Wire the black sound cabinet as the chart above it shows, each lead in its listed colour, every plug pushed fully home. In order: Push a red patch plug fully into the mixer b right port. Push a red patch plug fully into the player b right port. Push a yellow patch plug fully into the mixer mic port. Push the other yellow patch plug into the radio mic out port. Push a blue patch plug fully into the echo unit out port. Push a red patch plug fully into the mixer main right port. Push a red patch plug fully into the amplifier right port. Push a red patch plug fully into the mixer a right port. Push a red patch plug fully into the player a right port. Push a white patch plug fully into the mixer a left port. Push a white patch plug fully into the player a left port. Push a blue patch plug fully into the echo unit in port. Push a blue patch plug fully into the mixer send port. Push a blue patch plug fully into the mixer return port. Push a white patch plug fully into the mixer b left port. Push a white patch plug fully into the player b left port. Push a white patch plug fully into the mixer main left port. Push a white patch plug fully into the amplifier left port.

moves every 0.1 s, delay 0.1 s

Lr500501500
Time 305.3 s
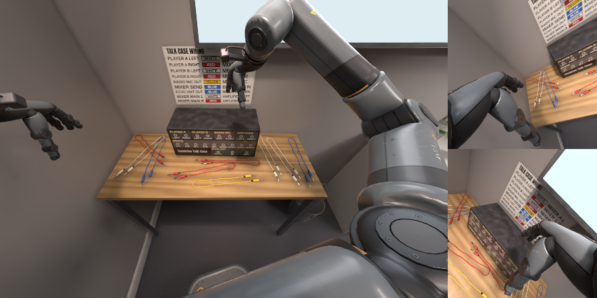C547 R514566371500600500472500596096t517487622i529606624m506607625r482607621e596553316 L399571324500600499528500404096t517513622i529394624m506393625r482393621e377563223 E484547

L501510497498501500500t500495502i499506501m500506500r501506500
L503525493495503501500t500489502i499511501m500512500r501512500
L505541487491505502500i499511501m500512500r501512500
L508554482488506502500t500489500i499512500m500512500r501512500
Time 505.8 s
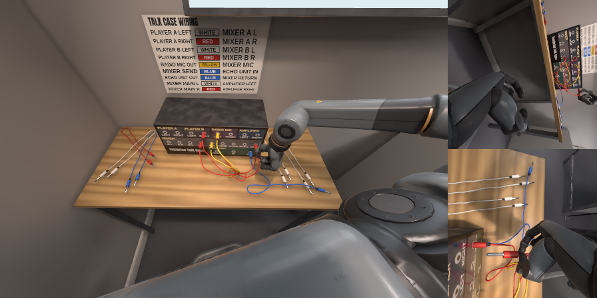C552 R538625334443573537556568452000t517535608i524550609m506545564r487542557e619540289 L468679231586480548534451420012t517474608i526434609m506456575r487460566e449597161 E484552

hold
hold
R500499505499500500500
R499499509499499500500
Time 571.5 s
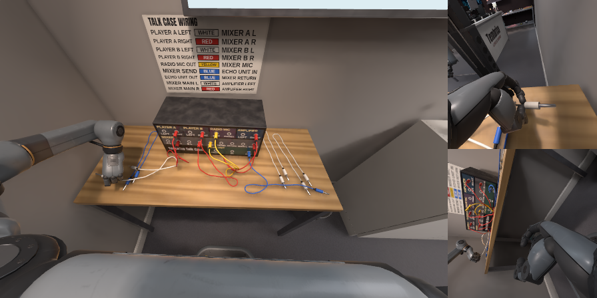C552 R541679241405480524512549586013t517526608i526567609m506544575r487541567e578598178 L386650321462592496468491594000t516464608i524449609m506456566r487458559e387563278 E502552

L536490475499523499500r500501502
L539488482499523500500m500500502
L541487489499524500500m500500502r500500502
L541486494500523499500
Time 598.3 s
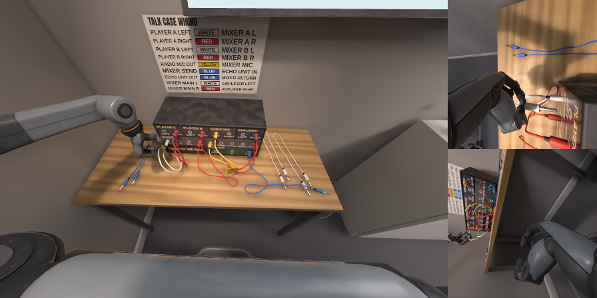C552 R541679241405481524512549586013t517526608i526567609m506544575r487541567e578598178 L439626346559575532555435553000t515464608i524451610m506456567r487459560e383549271 E502552

L502503510e506502511
L500499509
L499498508
L498498506500499500500
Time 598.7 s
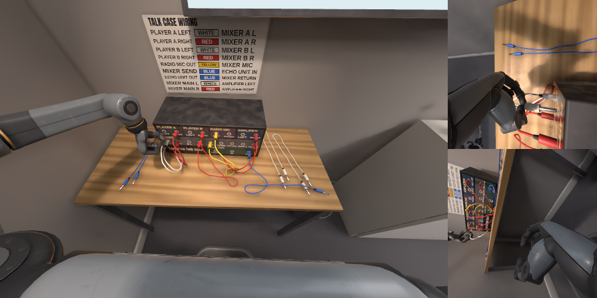C552 R541679241405481524512549586013t517526608i526567609m506544575r487541567e578598178 L440627350559575531554435553000t515464608i524451610m506456567r487459560e385551275 E502552

L497496504500499501500
L496494502501499502500
L495493501501499503500
L495493501
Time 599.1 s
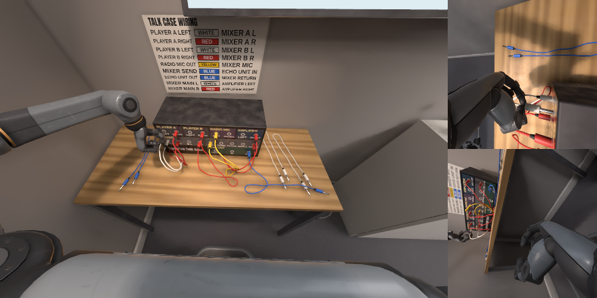C552 R541679241405481524512549586013t517526608i526567609m506544575r487541567e578598178 L438625352557576532555436554000t515464608i524451609m506456567r487459560e385551276 E502552

L496496501m500500499r500499499
Lt503494497i499506495m500500498r500499498
hold
Lm500499498r500499498
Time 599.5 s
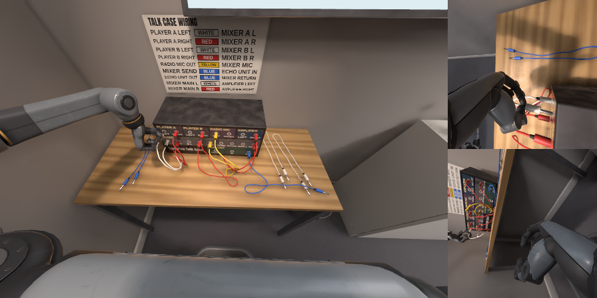C552 R541679241405481524512549586013t517526608i526567609m506544575r487541567e578598178 L437624352556576532556437554000t514464608i524451609m506456566r487458558e385550276 E502552

hold
L500500504
L500500509
L501499511
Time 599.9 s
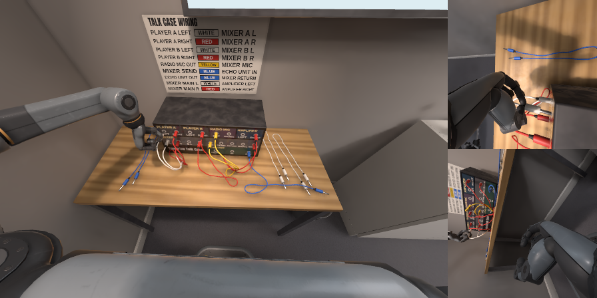C552 R541679241405481524512549586013t517526608i526567609m506544575r487541567e578598178 L437624353556577532556437554000t514464608i524450609m506455565r486457557e385550276 E502552

L501499513t504493497i499508495m500500499r500500499
L501499513t505492497i499510494
L501499512i499511493
L502499514t507491496i499512492
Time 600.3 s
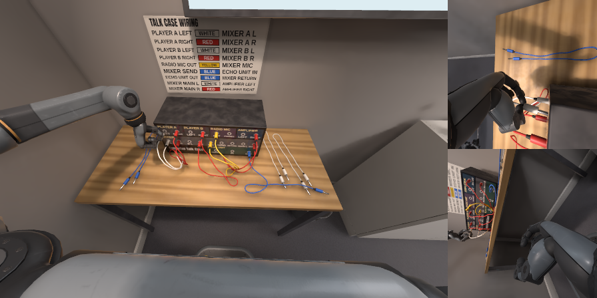C552 R541679241405480524512549586013t517526608i526567609m506544575r487541567e578598179 L437624356556577532556437554000t512462607i524449610m506455564r486457557e386551279 E502552

L502500515t507490495i499514491
L502500515502499500500i499515490
L501500515
hold
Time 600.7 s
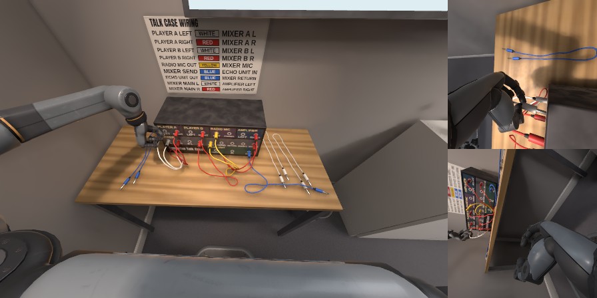C552 R541679241405480524512549586013t517526608i526567609m506544575r487541567e578598180 L437624357555577533555437554000t511460605i524448611m506455564r486457556e387552281 E502552

L501499514
L501499514502500500500
hold
hold
L500500514502499499500
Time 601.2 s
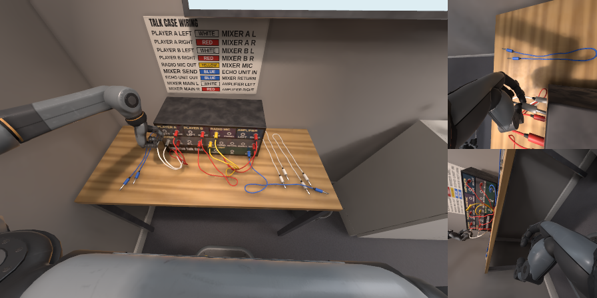C552 R541679242405480524512549586013t517526608i526567609m506544575r487541567e578598180 L437624357555577533555437554000t510460605i524447611m506455564r486457556e386552281 E502552

hold
L501499514
L501499514502499500500
hold
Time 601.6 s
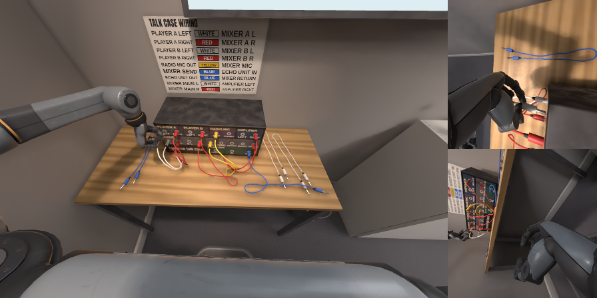C552 R541679242405480524512549586013t517526608i526567609m506544575r487541567e578598180 L437624357555576535554436554000t510460605i524447611m506455564r486457556e386552280 E502552

hold
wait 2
L501500513
L501502511
L501503510
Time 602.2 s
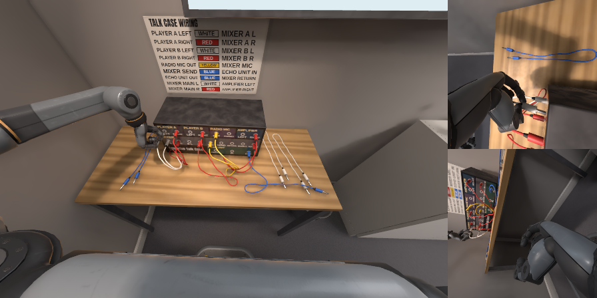C552 R541679241405480524512549586013t517526608i526567609m506544575r487541567e578598180 L437624357554576536554436555000t510460605i524448611m506455564r486457556e386551280 E502552

L500503509
L500503509
L499502509
L499500508
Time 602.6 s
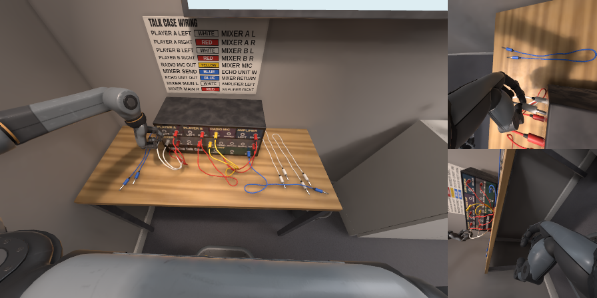C552 R541679241405480524512549586013t517526608i526567609m506544575r487541567e577598180 L437625356554576536554436554000t510460605i524448610m506455564r486457556e386551279 E502552

L499499508
L500498508
L501497507
L501497507
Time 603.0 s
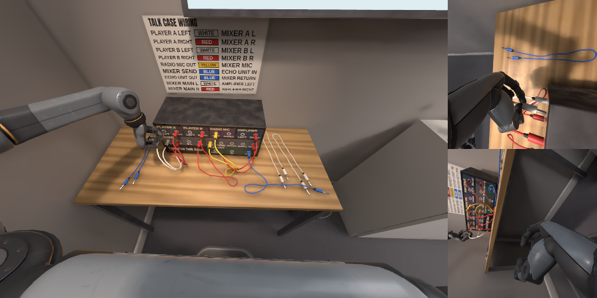C552 R541679241405480524512549586013t517526608i526567609m506544575r487541567e578598179 L437624356554576536554436554000t511460605i524448611m506455564r486457556e386551278 E502552

L501496508
L501497507
L502499507
L502501507
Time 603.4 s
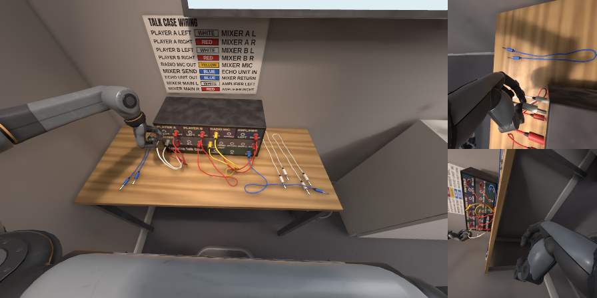C552 R541679241405480524512549586013t517526608i526567609m506544575r487541567e578598179 L437623356554576536554436554000t511460606i524448611m506455564r486457556e386551278 E502552

L502501507
L501501507
L500501507
hold
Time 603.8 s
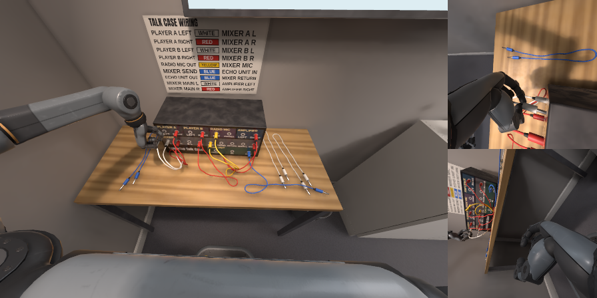C552 R541679241405480524512549586013t517526608i526567609m506544575r487541567e578598179 L437624356554576536554436554000t511460606i524448611m506455564r486457556e386551278 E502552

hold
L500500508
L500500510
L500500511
L500499512
hold
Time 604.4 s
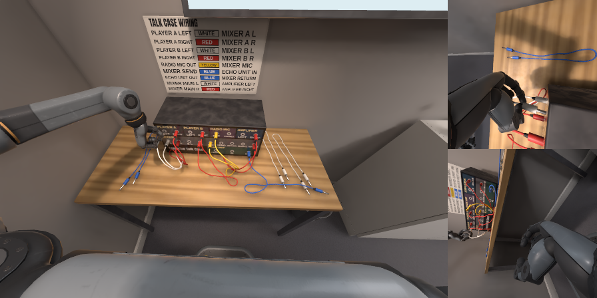C552 R541679241405480524512549586013t517526608i526567609m506544575r487541567e578598180 L437624356554576536554436554000t511460606i524448611m506455564r486457556e386551279 E502552

L500500513
L501500513
L501499513
L501499514
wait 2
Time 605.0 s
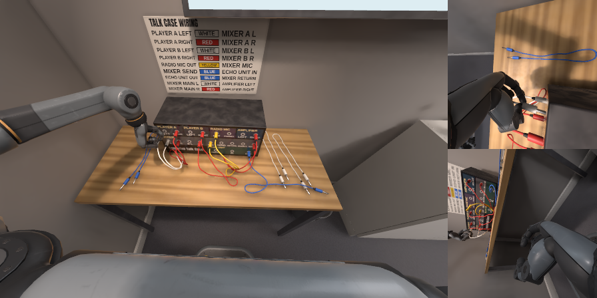C552 R541679241405480524512549586013t517526608i526567609m506544575r487541567e578598180 L437624357554576536554436555000t511460605i524448611m506455564r486457556e386552280 E502552

hold
L501500514502500500500
L501500515
hold
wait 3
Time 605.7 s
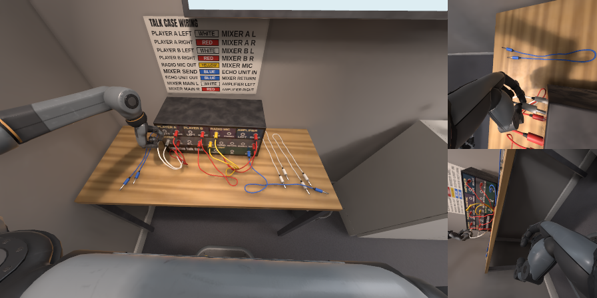C552 R541679242405480524512549586013t517526608i526567609m506544575r487541567e578598180 L437624357554576536554436554000t510460605i524448611m506455564r486457556e386552280 E502552

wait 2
L501500513
L501501511
L501503510501500499500
L501504510
L500503509
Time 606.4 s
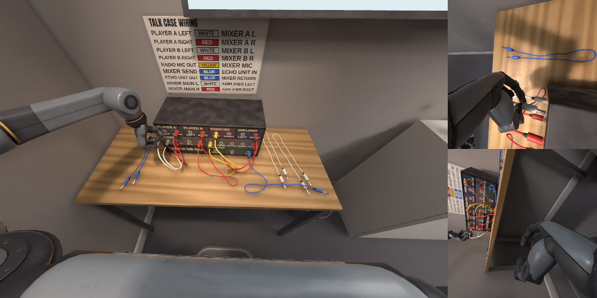C552 R541679241405480524512549586013t517526608i526567609m506544575r487541567e578598180 L437625357554576537553435554000t511460605i524448610m506455564r486457556e386551279 E502552

L499501509
L499500508
L499499508
L500498508
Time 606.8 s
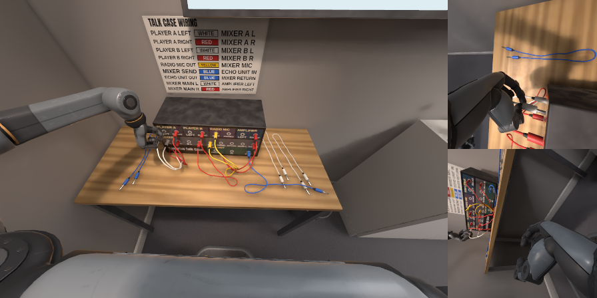C552 R541679241405480524512549586013t517526608i526567609m506544575r487541567e577598179 L437624356554576537553435554000t511460605i524448610m506455564r486457556e385551278 E502552

L500497508501500500500
L501496507
L501496507
hold
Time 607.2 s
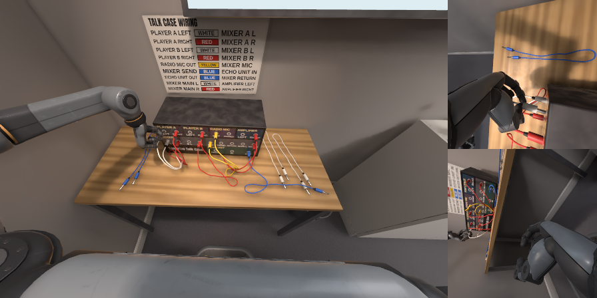C552 R541679241405480524512549586013t517526608i526567609m506544575r487541567e578598179 L437624356554576537553435554000t511460605i524448611m506455564r486457556e385551278 E502552

L502499508
L502500507
L502501506
L501501506
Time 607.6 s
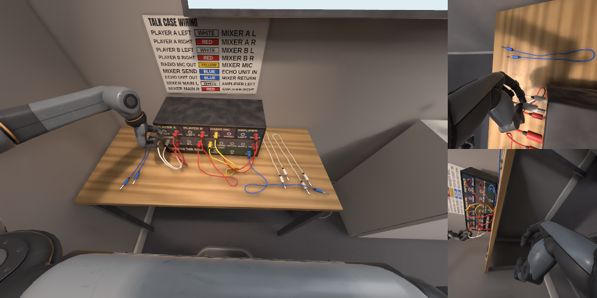C552 R541679241405481524512549586013t517526608i526567609m506544575r487541567e578598179 L438624356554575537553435554000t512461606i524448611m506455564r486457556e386551278 E502552

L499501505
hold
hold
hold
L499500507
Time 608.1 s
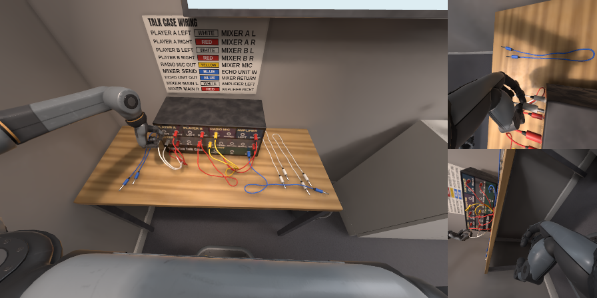C552 R541679241405480524512549586013t517526608i526567609m506544575r487541567e577598179 L438624357554575537553435554000t512461606i524448611m506455564r486457556e386551278 E502552

L499500509
L500499510
L500499511
L500500512
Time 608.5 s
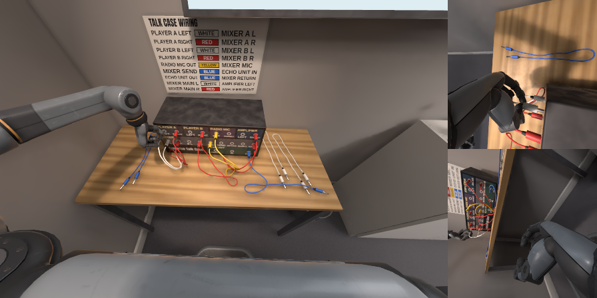C552 R541679241405480524512549586013t517526608i526567609m506544575r487541567e577598179 L438624357554576537554435554000t512461606i524448611m506455564r486457556e386552280 E502552

L500500513
hold
L500500513
L501500514
L501499514
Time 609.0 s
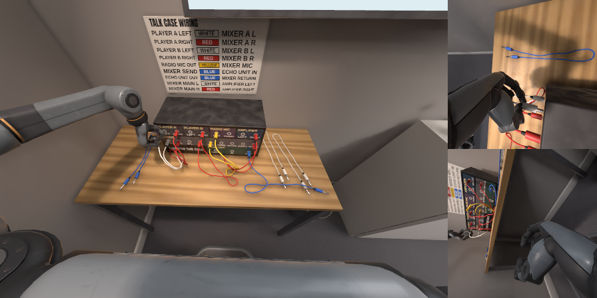C552 R541679241405480524512549586013t517526608i526567609m506544575r487541567e578598180 L438624358554576537554435555000t511460605i524448611m506455564r486457556e386552280 E502552

L501499515
hold
hold
hold
L501500515502500500500
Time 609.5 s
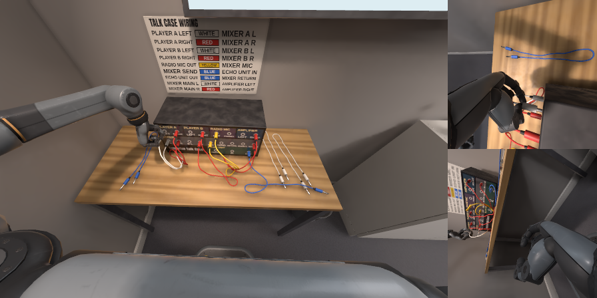C552 R541679241405480524512549586013t517526608i526567609m506544575r487541567e578598180 L438624359554576537553436555000t511460605i524448611m506455564r486457556e387552281 E502552

L500500515
hold
hold
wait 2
L501501500t506493498i499513491m500500501r500500501
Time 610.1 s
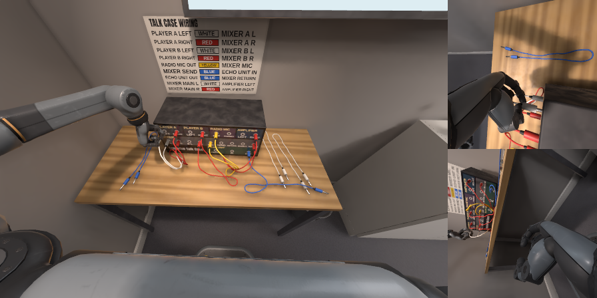C552 R541679242405480524512549586013t517526608i526567609m506544575r487541567e578598180 L438624359554576537554435554000t511460605i524448611m506455564r486457556e387552281 E502552

L501500497t505501500i500502495m500501505r500501504
L501500498t504509502i501490498m500499507r500502508
Lt502512501i501486499m500502508r500501507
L500499499t503513502i501485500m500501507r500500506
